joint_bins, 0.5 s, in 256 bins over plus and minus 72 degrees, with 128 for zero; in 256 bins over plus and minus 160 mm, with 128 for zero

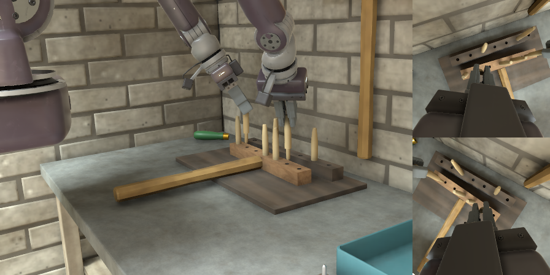R joints -9 54 5 84 -115 -18 89, 619 -42 145, 41 34 -85, 64 -77 0, 12. L joints 0 55 2 89 68 17 -93, 628 134 146, 45 -26 -85, -50 -87 0, 12. Torso joints 750. Base. Camera -1 -812 348, 46 85 -23, 87 -49 -5

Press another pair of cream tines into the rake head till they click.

128 128 128 128 128 128 128 0 128 128 128 128 128 128 128 0 128 128 128 128
